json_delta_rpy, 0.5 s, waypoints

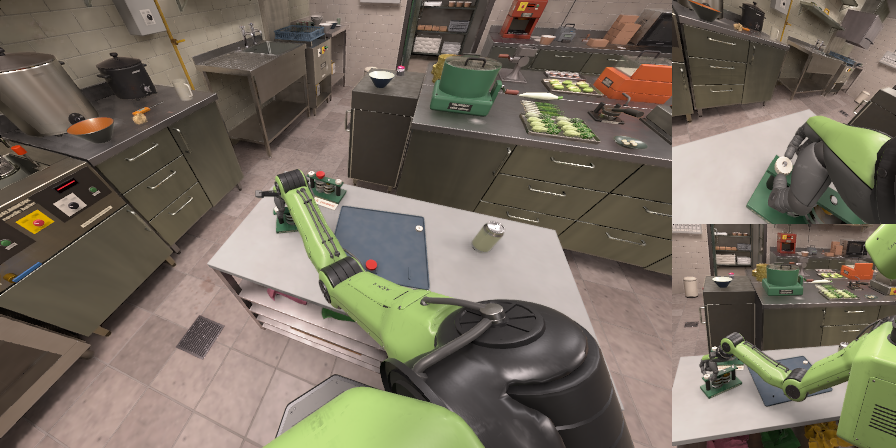R 702 -126 74, 5 22 -98, 97 -24 0, 14, tips 19 26 108, 18 66 108, 6 44 63, -10 43 56. Head -28 49. Camera 119 -38 633, 58 -31 -75, -48 -88 0

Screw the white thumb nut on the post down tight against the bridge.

{"arm": {"position": {"x": 0.1, "y": 0.9, "z": 0.5}, "rotation": {"roll": -0.1, "pitch": -0.1, "yaw": 0.1}, "grip": 0.19, "thumb": {"thumb_x": -2.0, "thumb_y": -2.0, "thumb_z": -1.0}, "index": {"index_x": -1.0, "index_y": 4.0, "index_z": -0.9}, "middle": {"middle_x": 0.0, "middle_y": -0.2, "middle_z": 10.5}, "ring": {"ring_x": 0.1, "ring_y": -2.1, "ring_z": 10.0}}}
